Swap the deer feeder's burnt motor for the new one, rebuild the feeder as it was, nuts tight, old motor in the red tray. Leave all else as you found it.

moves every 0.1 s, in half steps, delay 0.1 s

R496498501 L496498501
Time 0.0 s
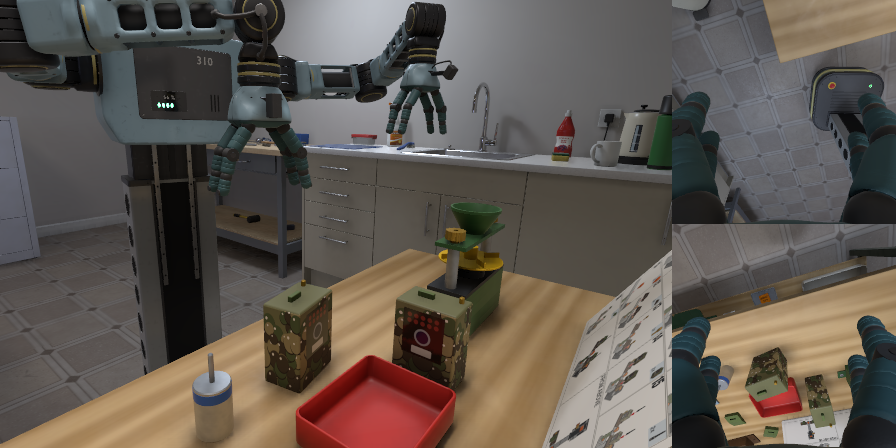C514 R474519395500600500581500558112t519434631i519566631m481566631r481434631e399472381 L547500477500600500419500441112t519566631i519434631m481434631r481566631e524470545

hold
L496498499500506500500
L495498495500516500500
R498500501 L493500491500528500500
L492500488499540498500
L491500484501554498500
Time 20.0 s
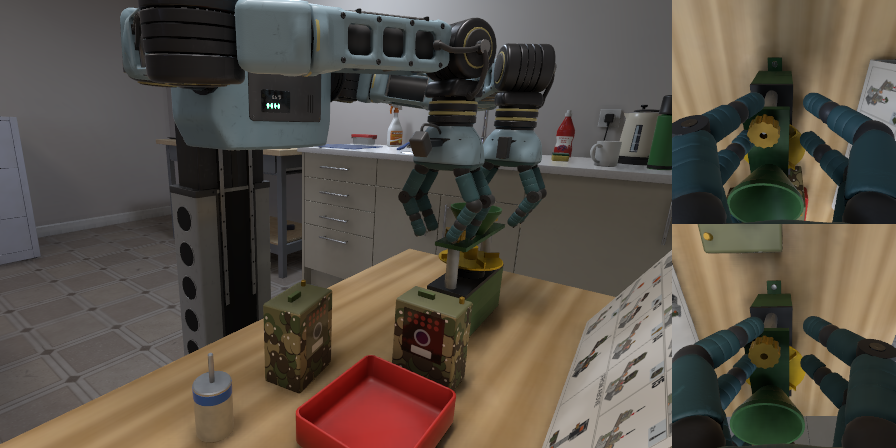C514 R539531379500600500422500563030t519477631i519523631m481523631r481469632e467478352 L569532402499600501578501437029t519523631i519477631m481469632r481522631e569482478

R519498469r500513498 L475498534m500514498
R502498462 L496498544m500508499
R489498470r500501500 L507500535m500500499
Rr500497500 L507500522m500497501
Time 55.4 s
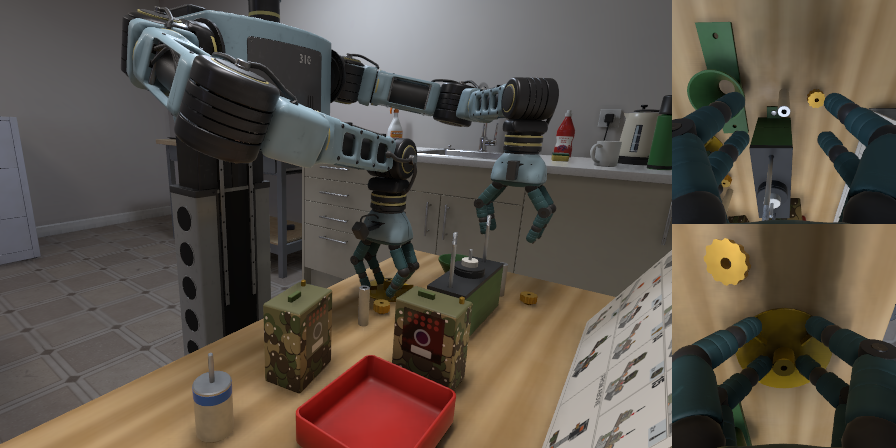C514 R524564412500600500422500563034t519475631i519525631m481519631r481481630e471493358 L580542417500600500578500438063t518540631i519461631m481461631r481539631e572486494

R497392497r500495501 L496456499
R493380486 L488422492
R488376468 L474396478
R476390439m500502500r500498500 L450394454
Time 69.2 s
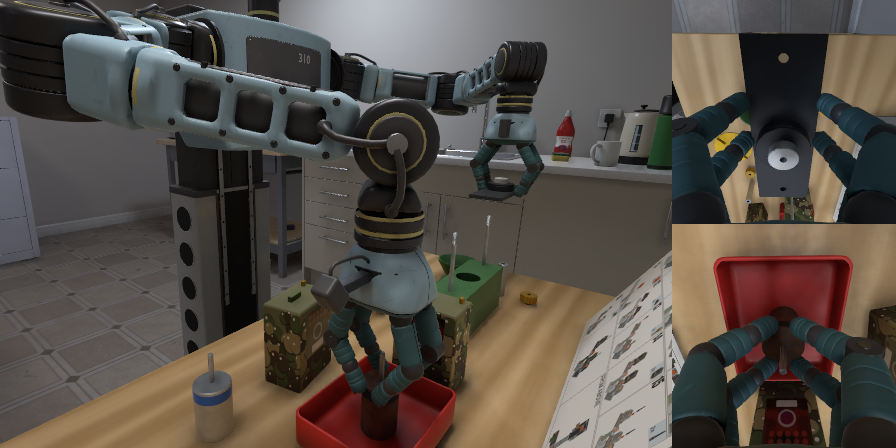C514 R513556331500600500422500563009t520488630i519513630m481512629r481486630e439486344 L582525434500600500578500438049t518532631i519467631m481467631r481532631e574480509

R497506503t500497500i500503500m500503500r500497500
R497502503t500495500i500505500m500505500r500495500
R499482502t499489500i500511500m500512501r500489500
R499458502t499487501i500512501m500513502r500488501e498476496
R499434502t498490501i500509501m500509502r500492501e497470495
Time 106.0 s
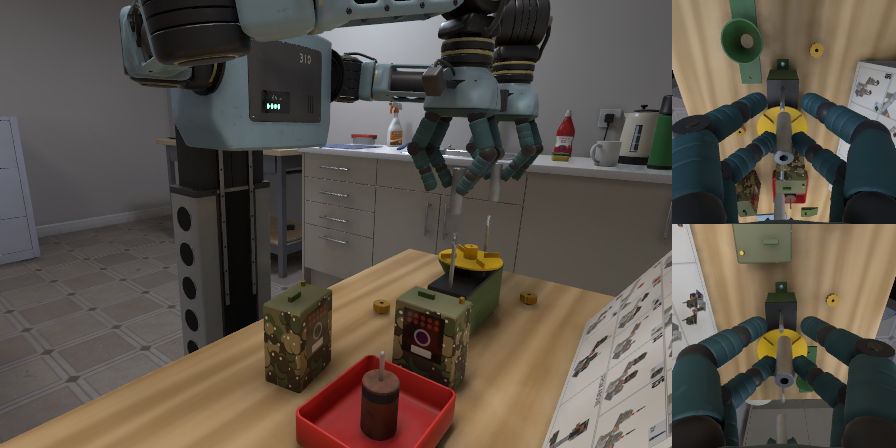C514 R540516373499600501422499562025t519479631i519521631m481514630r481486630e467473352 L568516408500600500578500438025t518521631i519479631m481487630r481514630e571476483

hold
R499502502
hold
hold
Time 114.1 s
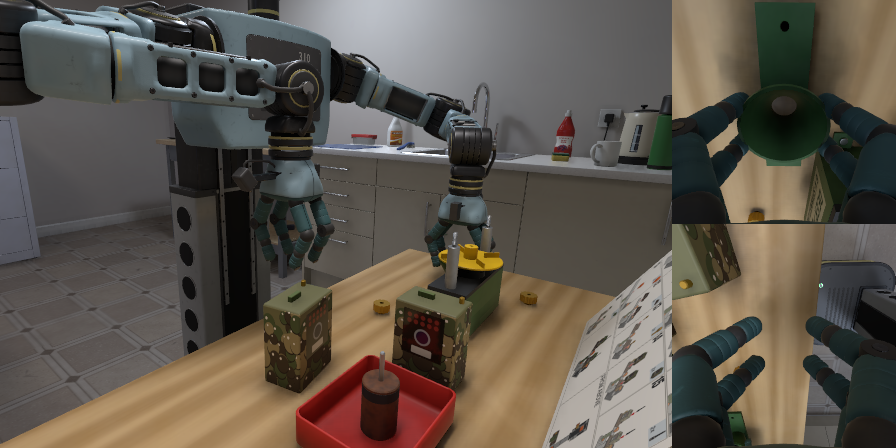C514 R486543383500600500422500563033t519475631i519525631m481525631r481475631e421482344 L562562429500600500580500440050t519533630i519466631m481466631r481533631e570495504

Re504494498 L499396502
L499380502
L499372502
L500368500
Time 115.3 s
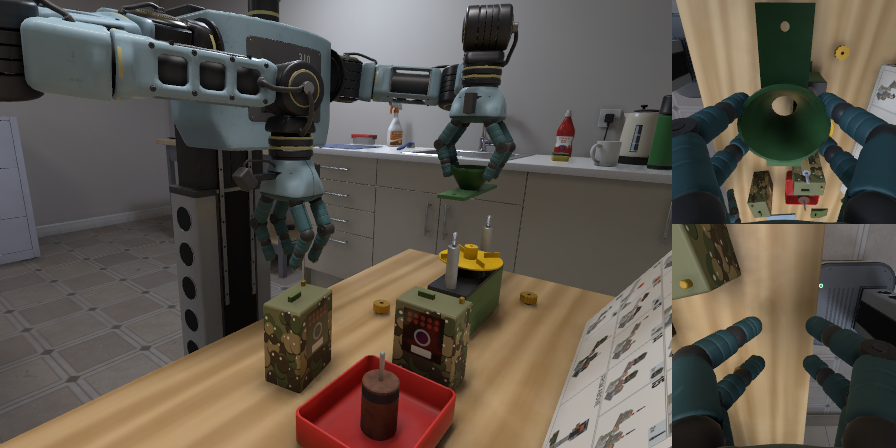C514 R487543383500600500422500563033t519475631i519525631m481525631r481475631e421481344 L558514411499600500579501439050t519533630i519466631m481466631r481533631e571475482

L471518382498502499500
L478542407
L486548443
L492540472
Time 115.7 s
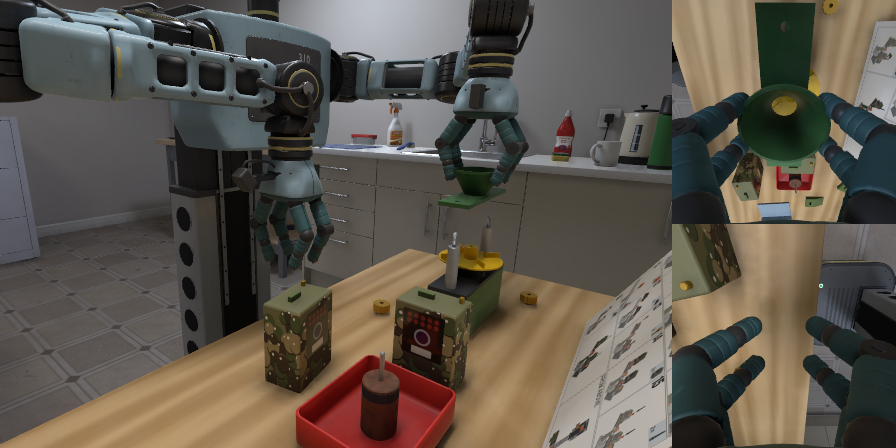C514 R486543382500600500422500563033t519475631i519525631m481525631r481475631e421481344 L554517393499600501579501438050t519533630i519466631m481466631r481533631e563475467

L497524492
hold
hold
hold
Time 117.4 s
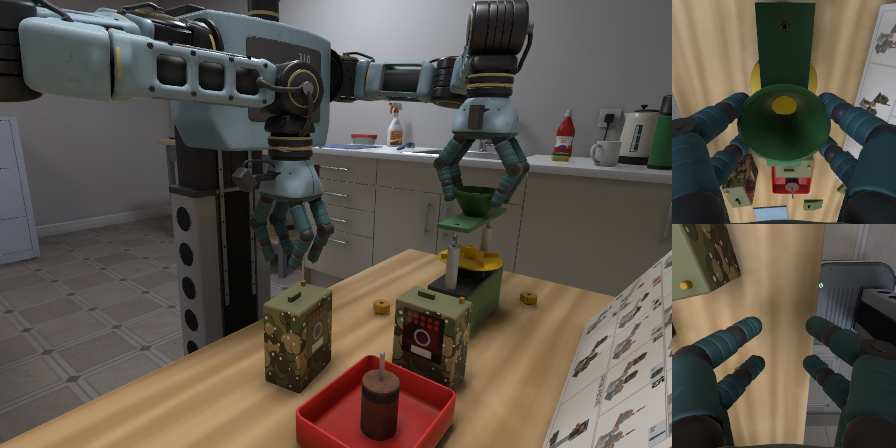C514 R486543382500600500422500563033t519475631i519525631m481525631r481475631e421481344 L554522391500600500578500438050t519533630i519466631m481466631r481533631e563477466

L499518504
hold
hold
Lt499490499i501518497m501517497r501483497
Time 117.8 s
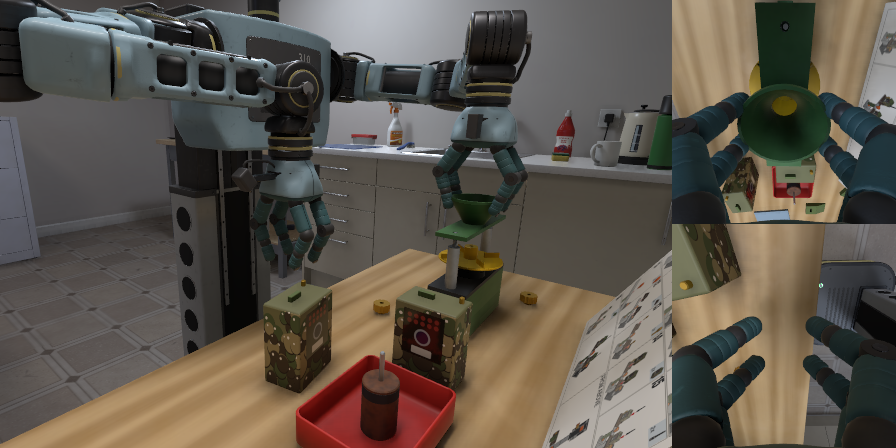C514 R486543382500600500422500563033t519475631i519525631m481525631r481475631e421481344 L554525391500600500578500437050t519533630i519467631m481466631r481533631e563478466

Li501518497m501517497r501483497
Li501518497m501517497r501483497
L500500503i501517497m501517497r501483497
L500512503i501517497m501517497r501483497
L500524503i501517497m501517497r501483497
L500524503i501517497m501517497r501483497
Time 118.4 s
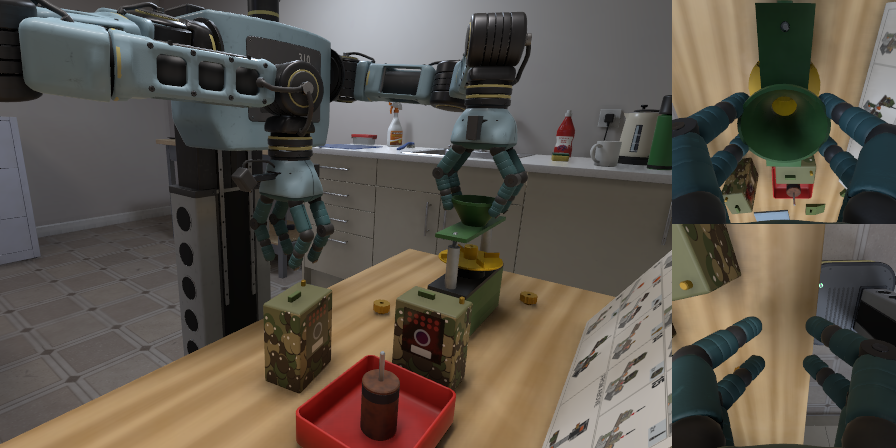C514 R486543382500600500422500563033t519475631i519525631m481525631r481475631e421481344 L554526391500600500578500437050t519533631i519467631m481466631r481533631e563479466

Li501517497m501517497r501483497
Li501517497m501517497r501483497
Li501518497m501517497r501483497
Li501518497m501517497r501483497
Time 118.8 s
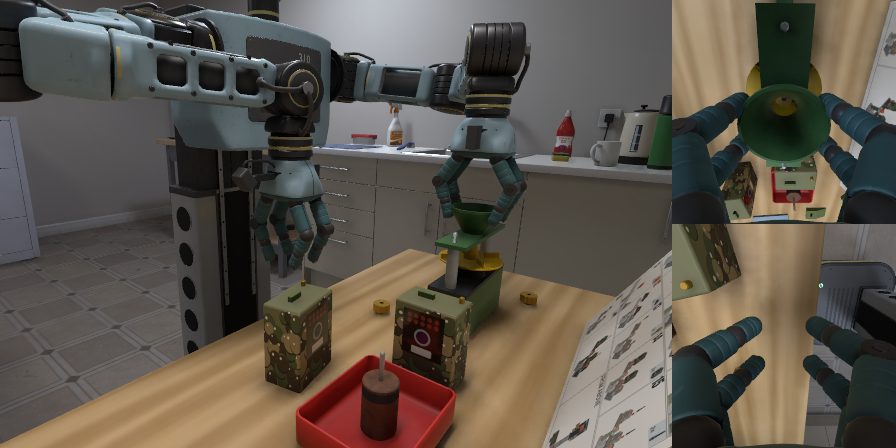C514 R486543382500600500422500563033t519475631i519525631m481525631r481475631e421481344 L554528391500600500578500437052t519534631i519466631m481466631r481534631e563480467

Li501517497m501517497r501483497
Lt500493499i501513498m501513498r501487498
Lt500498500i500504500m500504500r500496500
L499498502t500501500i500499500m500499500r500501500
Lt500503500i500497500m500497500r500503500
R505498504 L499492502t500505500i500495500m500495500r500505500
R527498508 L500470503t500507500i500493500m500493500r500507500
R555498516 L503446505t500507500i500493500r500506500
R588500524 L524428515t500503500i500497500m500497500r500503500
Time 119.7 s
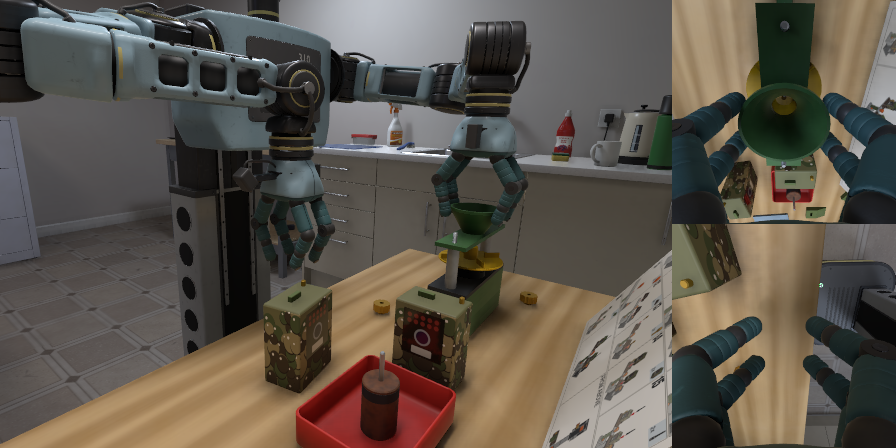C514 R488543383500600500422500563033t519475631i519525631m481525631r481475631e425482343 L554526391500600500578500437064t519540631i519460631m481460631r481540631e563478466

R611500531 L550426528
R624500534 L581448544t500499500i500501500
R627504537 L605478557e529484549
R610522532 L615512563
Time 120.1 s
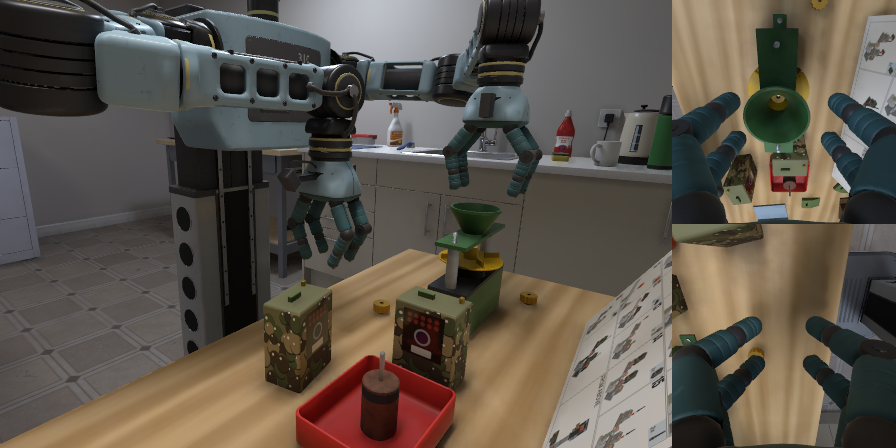C514 R505543387499600500422499562033t519475631i519525631m481525631r481475631e444485345 L562516394500600500578500437067t519542631i519458631m481458631r481541631e566475471

R587544525 L616538564
R554566518 L608566559
R527574508 L593588552
R509560505 L574608540
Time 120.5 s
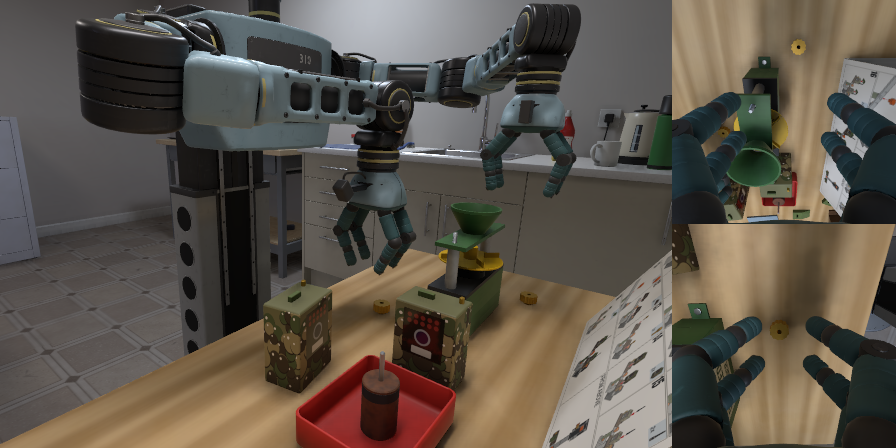C514 R518550390499600500422499563033t519475631i519525631m481525631r481475631e455490348 L579522404499600500578501437067t519542631i519459631m481458631r481541631e570477480

L555622532
L537626522
L522624514e492546501
L509612508
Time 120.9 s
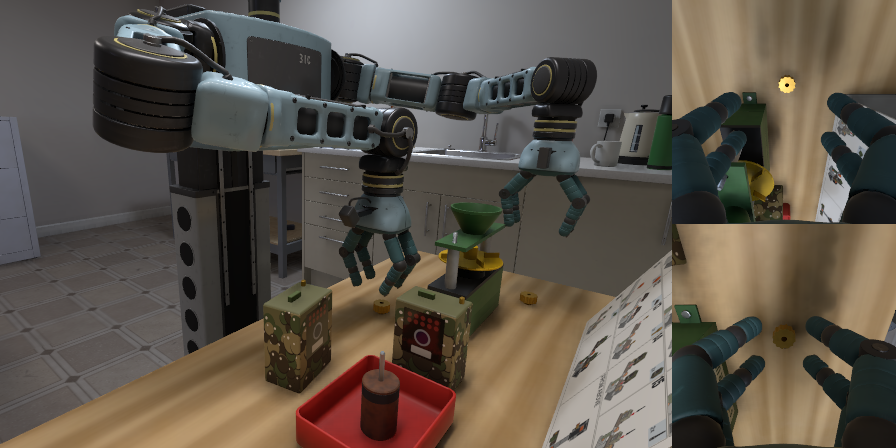C514 R519556391500600500422500563033t519475631i519525631m481525631r481475631e455492349 L588541408499600501578501437067t519542631i519459631m481458631r481541631e570485482

L502598504
L499566502
hold
L499514502
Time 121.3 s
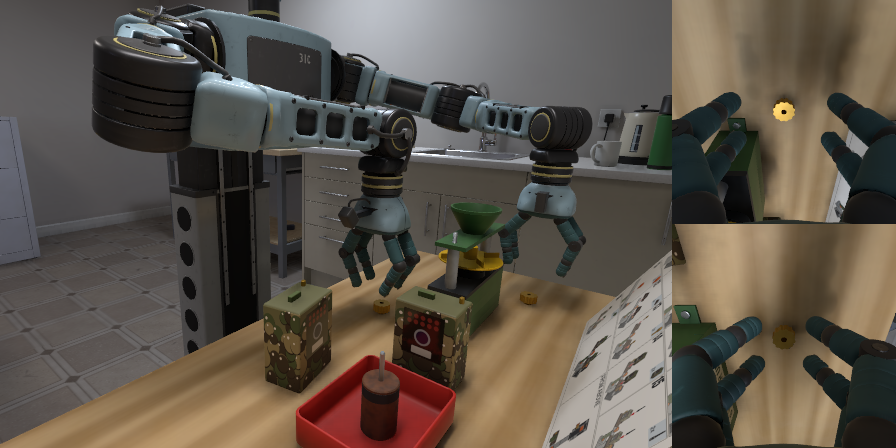C514 R519556391500600500422500563033t519475631i519525631m481525631r481475631e455492349 L589555409499600501578501437067t519542631i519459631m481458631r481541631e568490482

hold
hold
hold
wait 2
L497498500
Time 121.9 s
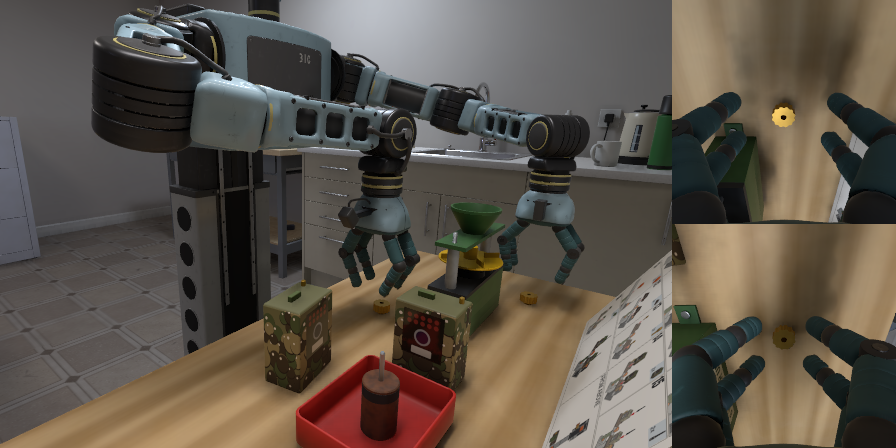C514 R519556391500600500422500563033t519475631i519525631m481525631r481475631e455492349 L589556409500600500578500437067t519542631i519459631m481458631r481541631e568490482

L496498499
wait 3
L499498502
hold
hold
R498520499 L500518503t500488500i500512500m500512500r500488500
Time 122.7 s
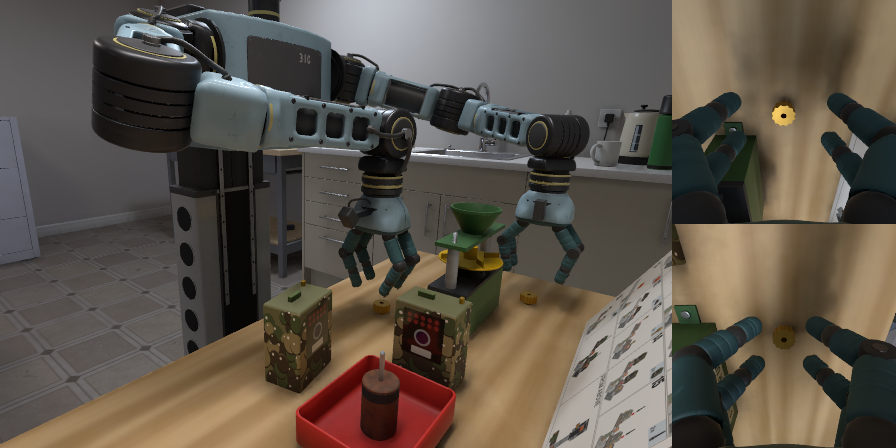C514 R519556391500600500422500563033t519475631i519525631m481525631r481475631e455492349 L589556409500600500578500437067t519542631i519459631m481458631r481541631e568490482

R498542499 L500540503
R498562499 L499560504t500488500i500512500m500512500r500488500
R497566500 L497566503t500499500i500502500m500502500r500498500
R497550500 L497550503t500493499i500510498m500510498r500490498
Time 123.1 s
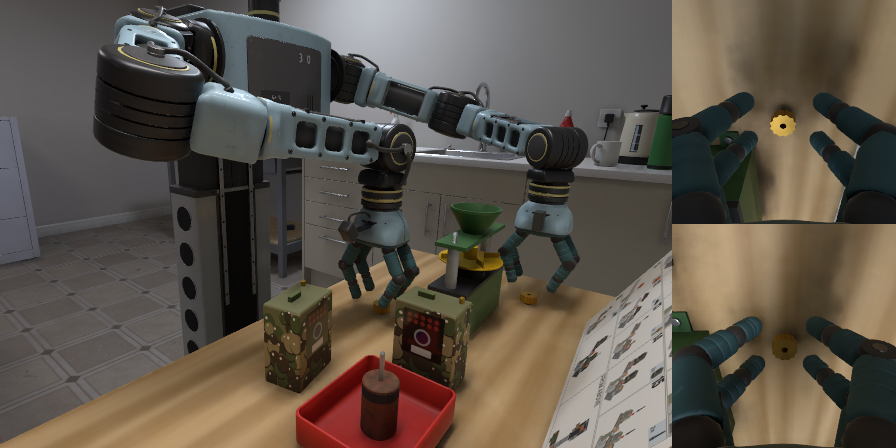C514 R519563390500600500422500562033t519475631i519525631m481525631r481475631e455495350 L589563409500600500578501437043t519529631i519470631m481470631r481530631e567493480

R496530502 Lt500499500i500502500m500502500r500498500
Lt500493499i500511498m500511498r500489498
L499502502t500499501i500501501m500501501r500499501
R499500502 Lt500494499i500508499m500508499r500492499
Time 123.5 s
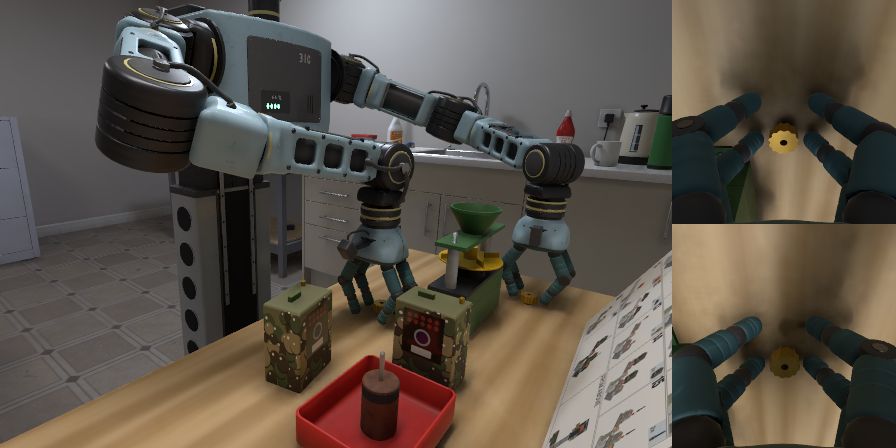C514 R518567390500600500422500563033t519475631i519525631m481525631r481475631e455496351 L589567409500600500578500437031t519524630i519477630m481477630r481523630e566495480

Lt500501501i500498501m500498501r500502501
Lm500504501r500496501
Lm500507499r500493499
Lt500501500
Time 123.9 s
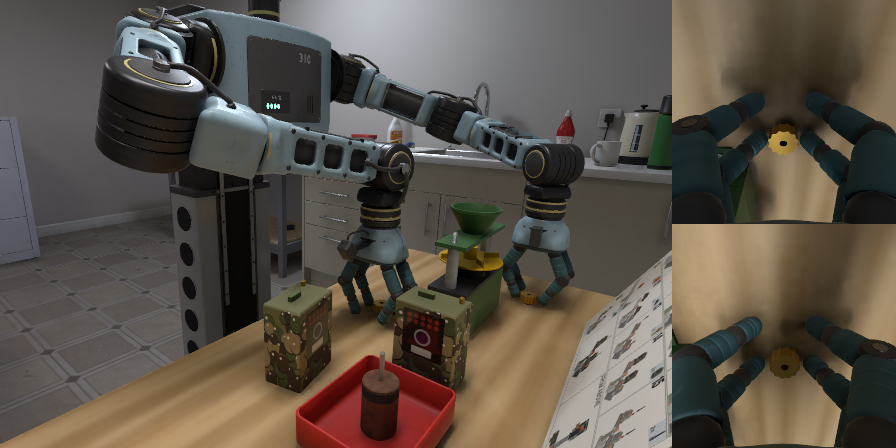C514 R519567390500600500422500563033t519475631i519525631m481525631r481475631e455496351 L589567409500600500578500437033t519525631i519476631m481480631r481520631e566495480

Lm500509498r500491498
Lm500509497r500491497
hold
hold
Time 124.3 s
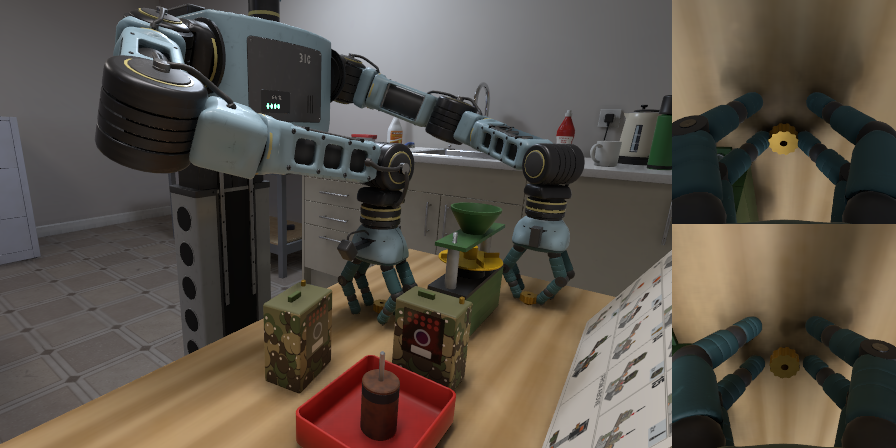C514 R519567390500600500422500563033t519475631i519525631m481525631r481475631e455496351 L589567409500600500578500437033t519525631i519476631m481481631r481518631e566495480

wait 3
Rm500496501r500504501
Rm500492499r500508499
hold
Rm500491498r500509498
Rm500491498r500508498
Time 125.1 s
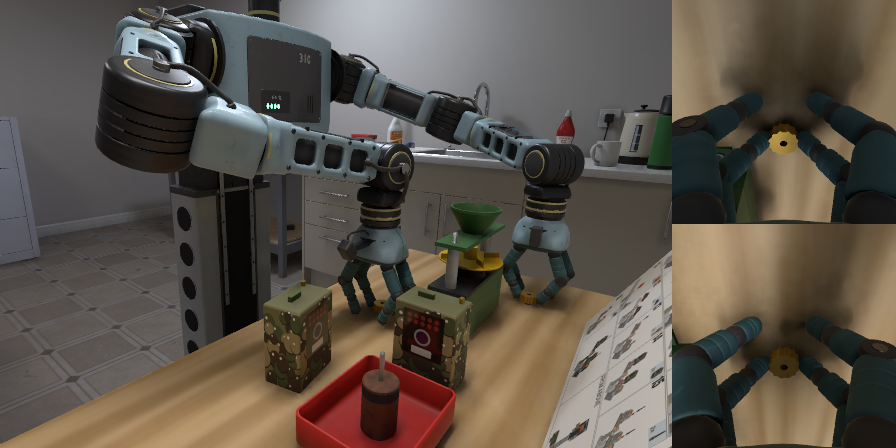C514 R519567390500600500422500563033t519475631i519525631m481519630r481481630e455496351 L589567409500600500578500437033t519525631i519476631m481481631r481518631e566495480

Rm500491497r500509497
hold
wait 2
R499468502 L497468500
R499436502 L497436500
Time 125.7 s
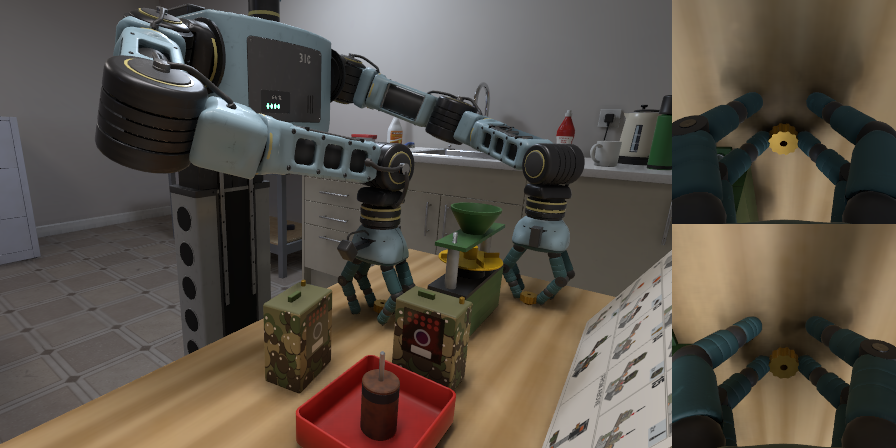C514 R519567390500600500422500563033t519475631i519525631m481518630r481481630e455496351 L589567409500600500578500437033t519525631i519476631m481481631r481518631e566495480

R499404502e502456486 L499404502
R500390500500498500500 L497388503500496500500
R500386500500486500500 L497388503500486500500
R504388498500472500500 L496394502500470500500e513452506
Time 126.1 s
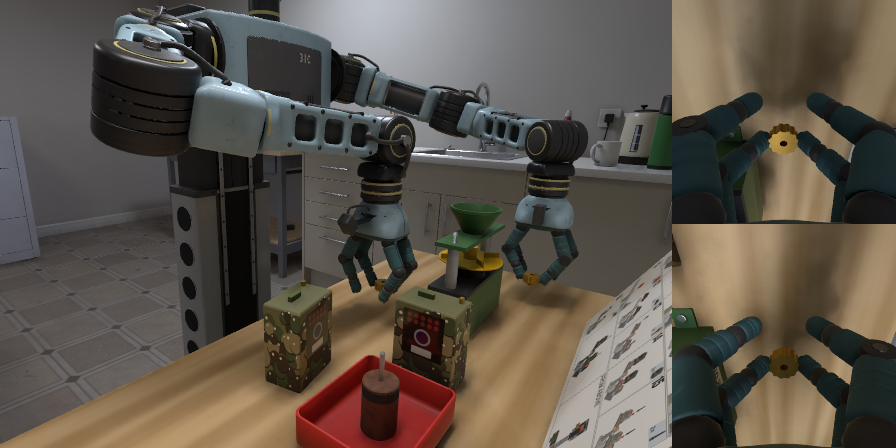C514 R519554390500600500422500562033t519475631i519525631m481518630r481481630e455489348 L589554409500600500579500438033t519525631i519476631m481481631r481518631e569489483

R507392495499462502500 L490398502500460500500
R514394491499456502500 L486400501502454501500
R522396484499454502500 L477400502502452501500
R533400478500452500500 L469402502502450501500
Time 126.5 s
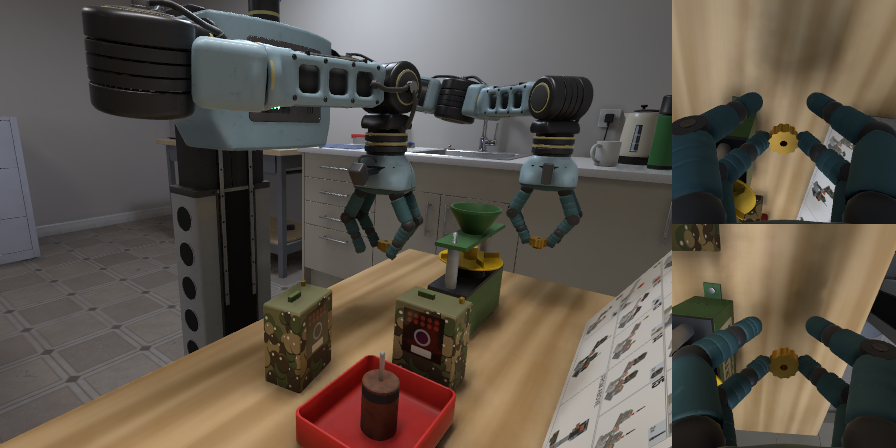C514 R520537389500600500411500546033t519475631i519525631m481518630r481481630e456482347 L588538409501600500589499455033t519525631i519476631m481481631r481518631e571482484

R545410467500452500500 L453410502500450500500
R555422461500452500500 L442418503500450500500
R568438453500454500500 L429432502500452500500
R574454448500454500500 L418446503502452501500
